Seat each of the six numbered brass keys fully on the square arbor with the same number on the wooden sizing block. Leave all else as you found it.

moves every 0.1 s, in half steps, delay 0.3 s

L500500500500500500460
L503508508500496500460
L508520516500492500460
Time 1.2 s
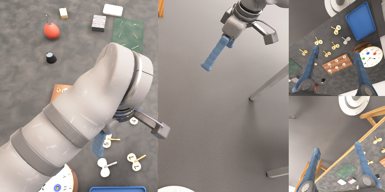C561 R576631363500600500434500425124e657570343 L500631295500600500434500425124e450583230

L514540533500484500500
L521558548500478500460
L524572564500470500460
L529578570500466500460
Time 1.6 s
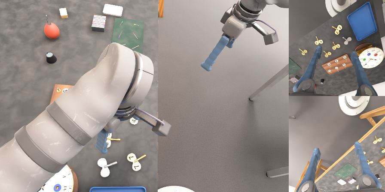C561 R576631363500600500434500425124e657570343 L501634297500600500437500422084e451585233

L530580574502462499460
L530580574503462501460e543546555
L530580572503464501473e542536553
L529578566503468501500e541526549
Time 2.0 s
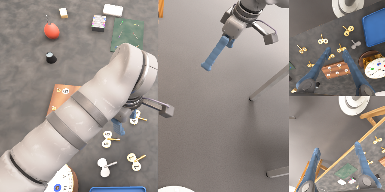C561 R576631363500600500434500425124e657570343 L506648310500600499454499411027e457594243

L523568553503476501500
L515554537503486501500
L508536523e513512512
Le503502503
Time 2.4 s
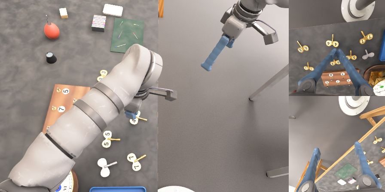C561 R576631363500600500434500425124e657570343 L511662322500600499473499404000e465600253

L501504504502500499500
L500500500
hold
hold
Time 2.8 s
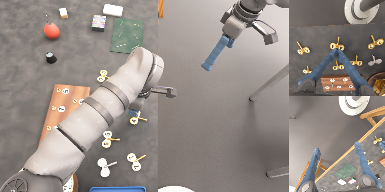C561 R576631363500600500434500425124e657570343 L512667324500600499476499403000e467601255

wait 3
L508510497
L518520496
L523530494500502500500
L521532495
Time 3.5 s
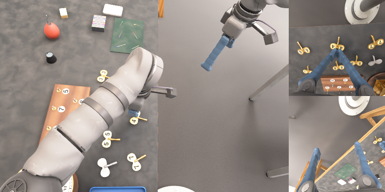C561 R576631363500600500434500425124e657570343 L512667324500600500476500403000e467601254

L514530497
L510526499e504506501
L515516499500496500500e502496506
L525506500502492499500
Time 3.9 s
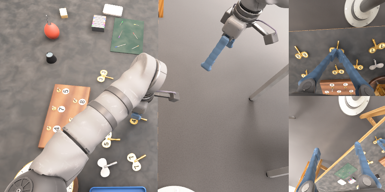C561 R576631363500600500434500425124e657570343 L515671323500600500475500403000e468604255

L544506497500484500500
L556504497500480500500e521504524
L564504497500478500500e525500529
L563504497500478500500e525502529
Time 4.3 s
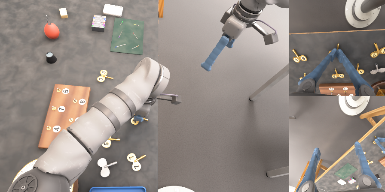C561 R576631363500600500434500425124e657570343 L518674323500600500477500403000e469604256

L554504496499480498500e523504524
L541504496499484498500e517500519
L525498498e509492514
L512492498499496496514e500488506
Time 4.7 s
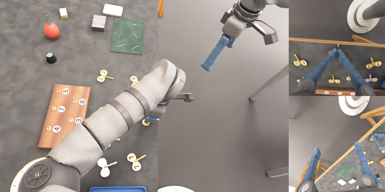C561 R576631363500600500434500425124e657570343 L528674323499600501490501400000e473604260

L508490499499498485500e488500489
L511490500499500473500
L513494500499500462500
L513496500498500458500
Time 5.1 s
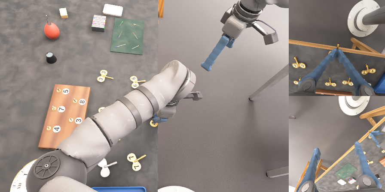C561 R576631363500600500434500425124e657570343 L534673323501600500497500400000e474603263

L511496500500500458500
L511496500500500458500
L510498499500500458500
L511498500498500458500
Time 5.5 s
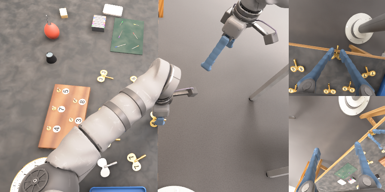C561 R576631363500600500434500425124e657570343 L536672323523597499497500400020e471608255

L511498500498500458500
L511498500500500458500
L510500499500500458500
L508500499499498460500
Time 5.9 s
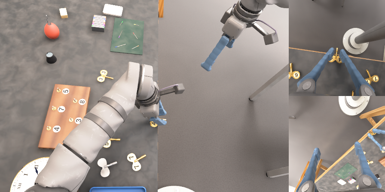C561 R576631363500600500434500425124e657570343 L538672323545589499497500400020e469613250

L504500501499498473500
hold
hold
hold
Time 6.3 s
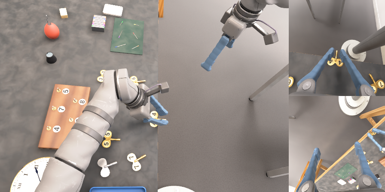C561 R576631363500600500434500425124e657570343 L539671323567575498497500400020e470619245

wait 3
L502506499500502500500
L502512499500504500500
L502514499
L500512500
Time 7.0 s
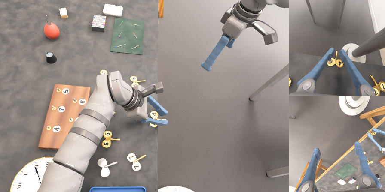C561 R576631363500600500434500425124e657570343 L540671323571571499498500400020e471620244

hold
L500504500
hold
L500500500500500500480
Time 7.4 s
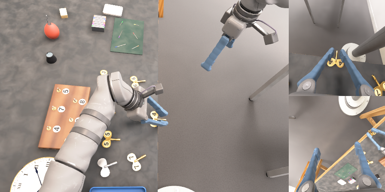C561 R576631363500600500434500425124e657570343 L540673323571571497496500400020e471621244

hold
hold
hold
hold
hold
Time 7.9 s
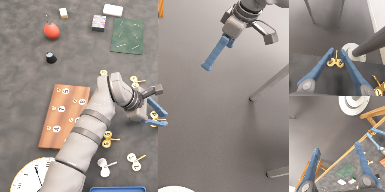C561 R576631363500600500434500425124e657570343 L540674323571571497496500400020e471621244

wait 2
L497484499498498511500
L493468498496494525500
L476460498493492534500
L456466494490492539500e478450516
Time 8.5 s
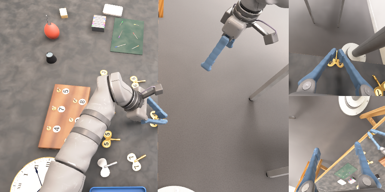C561 R576631363500600500434500425124e657570343 L540674323570571497496500400005e471620244

L429476491490492539500
L415486487489490542500
L404490487489490542500
L402492486490490544500
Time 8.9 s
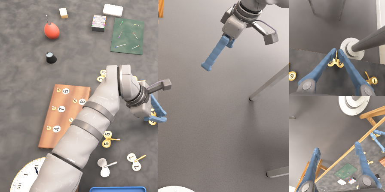C561 R576631363500600500434500425124e657570343 L534667322554584497502496400005e467612247

L402492486492490543500
L402492486492490543500
L402490488491492541500
L401490488489490542500
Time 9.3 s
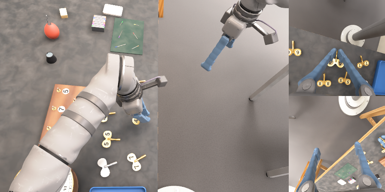C561 R576631363500600500434500425124e657570343 L517666319531595495510491401005e462601247

L400490486489490542500e493458511
L402490486490490544500
L404490485492490543500
L404488487492492543500
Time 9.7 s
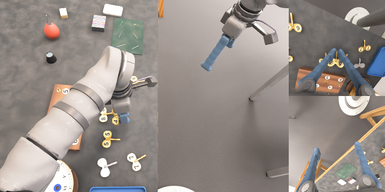C561 R576631363500600500434500425124e657570343 L502664317509599491517490402005e460594248

L402488488492490543500
L402488488489490542500e505448521
L404488485489490542500e509440526
L404486485490490544500e512436530
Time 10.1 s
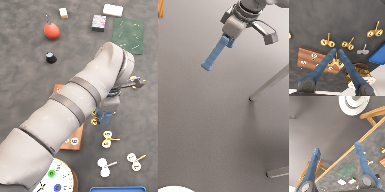C561 R576631363500600500434500425124e657570343 L484662314484598485527490404005e459587249

L402486486492490543500e517444530
L402486488492492543500
L407490488491492541500
L418498489492492537500
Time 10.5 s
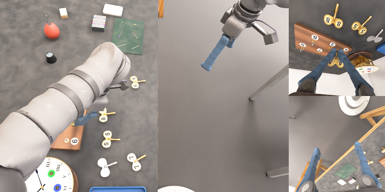C561 R576631363500600500434500425124e657570343 L464660311457587477536493407005e461574255

L444516492494494525500
L471530495
L490528497499500504500
hold
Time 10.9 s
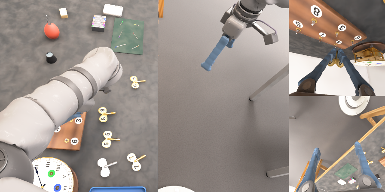C561 R576631363500600500434500425124e657570343 L449659309441575470542497409005e463572258

hold
hold
hold
hold
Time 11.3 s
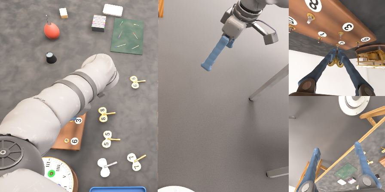C561 R576631363500600500434500425124e657570343 L445663309437571468543498410005e465575260

hold
L500506500501500502500
L497512499
L497514499
L498512501502498499500
L500508500502488499500
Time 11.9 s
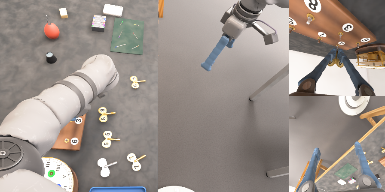C561 R576631363500600500434500425124e657570343 L445663309437571469543499410005e465575260

L500506500502478499500
L500506500500472500500
L500506500500470500500
L500506500502468499500
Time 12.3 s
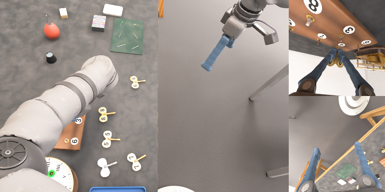C561 R576631363500600500434500425124e657570343 L445665308438571466547499412005e465577261

L500506500502470499500
L500502500502478499500
hold
hold
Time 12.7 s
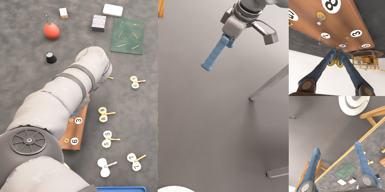C561 R576631363500600500434500425124e657570343 L445665308447571454565499424005e470580266

hold
L500502500500502500500
L500506500500504500500
L500510500500508500500
L500512500500510500500
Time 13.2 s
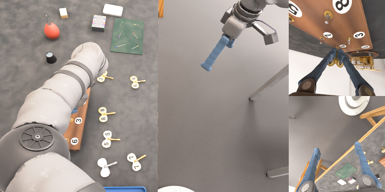C561 R576631363500600500434500425124e657570343 L445665308449571451569500427005e471580267

L502512499500510500500
L502512499500504500500
L502510499500498500500
L502510499499496498500
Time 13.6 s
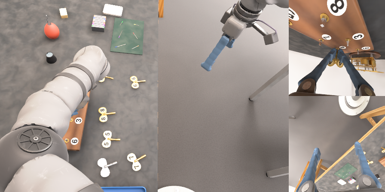C561 R576631363500600500434500425124e657570343 L445667308446571454564500424005e470581266

hold
L502510499499498498500
hold
hold
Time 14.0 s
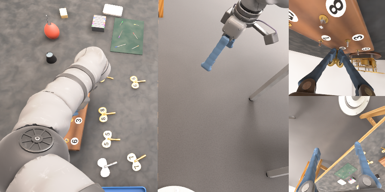C561 R576631363500600500434500425124e657570343 L445667308446570453565500424005e471581266

L500506500499500498510
L500504500499500498509
hold
hold
L500500500502500499500
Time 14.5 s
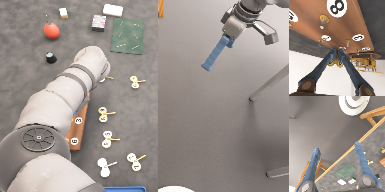C561 R576631363500600500434500425124e657570343 L445667308447570453566499425005e471581267

hold
hold
hold
hold
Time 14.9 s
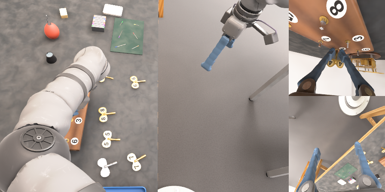C561 R576631363500600500434500425124e657570343 L445668308447571453566499425015e471581266

L513494512
L525486523
L539472533503504497500
L545460537505508490485
L557460548510514480500
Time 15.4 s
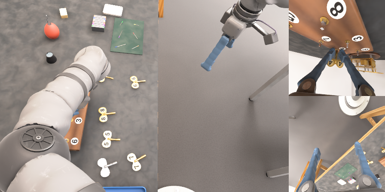C561 R576631363500600500434500425124e657570343 L446667310447571453566500425015e471581267

L567468557512520473500
L577486562515522469500
L582498565515522469500
L587508567516522467500
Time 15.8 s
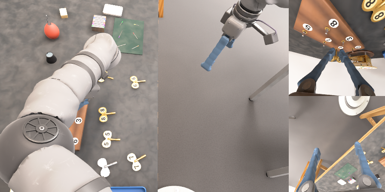C561 R576631363500600500434500425124e657570343 L456660319451578461559497420002e473575269

L589510566516522467500e509522507
L589510566516522467500e511526507
L587510567517522469500
L587508567517524469500
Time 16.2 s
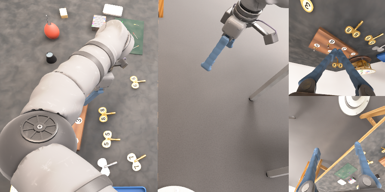C561 R576631363500600500434500425124e657570343 L470660329462589474548495412000e474576270

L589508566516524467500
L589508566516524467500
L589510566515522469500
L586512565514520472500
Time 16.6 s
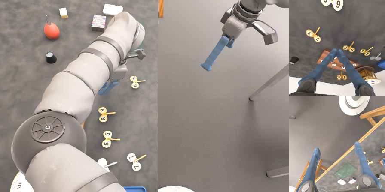C561 R576631363500600500434500425124e657570343 L486662341477596487534495406000e476580272

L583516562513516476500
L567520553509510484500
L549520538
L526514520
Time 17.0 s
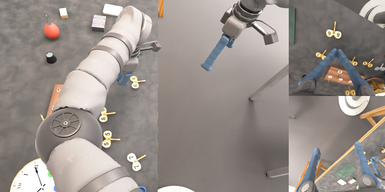C561 R576631363500600500434500425124e657570343 L502664354495600497520498402000e482584276

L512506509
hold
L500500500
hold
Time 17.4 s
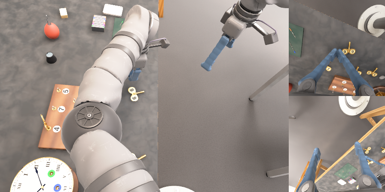C561 R576631363500600500434500425124e657570343 L510667360500600500517500401000e489587280

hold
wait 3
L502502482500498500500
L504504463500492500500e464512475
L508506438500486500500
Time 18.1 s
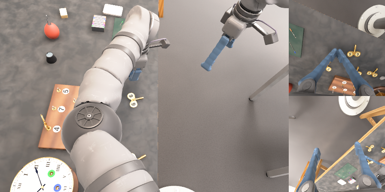C561 R576631363500600500434500425124e657570343 L510667360500600500517500401000e489588280

L509508423499484498500
L511508422499484498500
L508512432497486499500
L506518456497490499500
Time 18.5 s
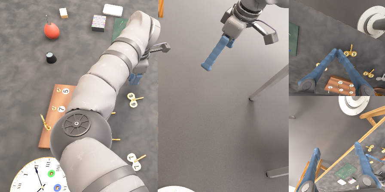C561 R576631363500600500434500425124e657570343 L511667354499600500521500402000e484589276

L503524478
L502530493
L503530497
L515520499500506500500
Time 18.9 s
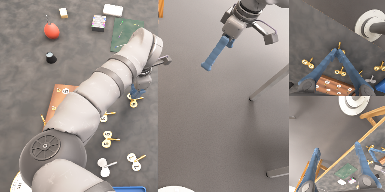C561 R576631363500600500434500425124e657570343 L513670341500600500530500405000e475592268

L530508500500514500500
L554506496500524500500
L569506497500530500500
L577506496500534500500
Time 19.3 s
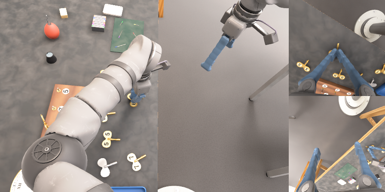C561 R576631363500600500434500425124e657570343 L513674341500600500530500405000e476594268

L575506497500536500500e534508524
L564506497500530500500
L551506495499524498500
L530500496
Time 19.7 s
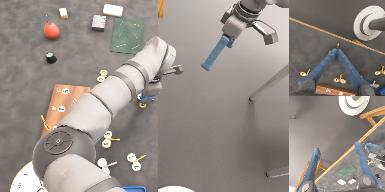C561 R576631363500600500434500425124e657570343 L524674341500600500513500401000e480593272

L516494497499506496514
L510490499499502485500
L511490500499502473500
L511494500498500463500
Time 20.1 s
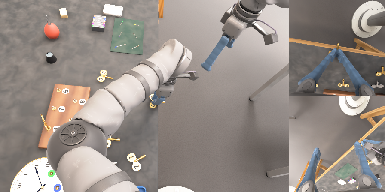C561 R576631363500600500434500425124e657570343 L534674340500600500498500400000e484594275

L513496500498500458500
L513496500500500458500
L513496500500500458500
L511496500500500458500
